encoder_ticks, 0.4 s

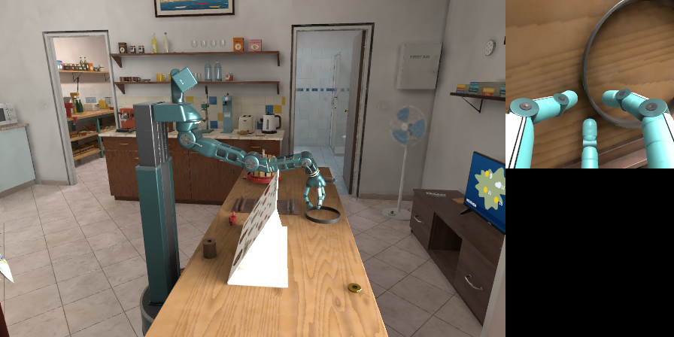R joints 7 65 37 21 -74 125, 726 -72 22, 5 -20 -98, -73 -68 10, 36, tips 0 -26 153, 23 13 152, -23 13 152. Torso joints 548. Base. Camera 530 -1554 635, -8 96 -28, 100 8 0
2130,2791,2474,2285,1207,3471,36,0,-26,153,23,13,152,-23,13,152,548,0,0,2048

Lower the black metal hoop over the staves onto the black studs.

2130,2791,2471,2285,1210,3470,22,0,-16,153,17,10,152,-17,9,153,548,0,0,2048
